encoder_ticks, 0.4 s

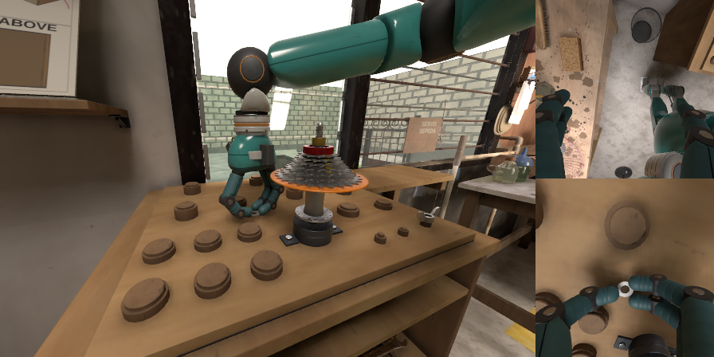R joints 102 67 -83 113 89 -77 146, 466 -182 20, 0 0 -100, 21 -98 0, 9, tips 0 -15 130, 12 12 131, -12 11 131. L joints 59 137 -7 111 -39 102 -64, 301 367 361, 0 0 -100, 0 -100 0, 126, tips 0 75 145, 12 -74 147, -12 -74 147. Torso joints 405. Base. Head -30 16. Camera 180 -47 180, 83 -48 -27, -50 -87 0
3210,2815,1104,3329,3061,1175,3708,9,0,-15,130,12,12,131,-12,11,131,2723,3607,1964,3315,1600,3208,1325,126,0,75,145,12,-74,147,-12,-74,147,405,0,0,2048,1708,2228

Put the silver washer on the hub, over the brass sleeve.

3226,2824,1116,3333,3081,1156,3705,0,0,-11,128,12,9,130,-12,8,130,2723,3607,1964,3315,1600,3208,1325,126,0,75,145,12,-74,147,-12,-74,147,405,0,0,2048,1708,2228
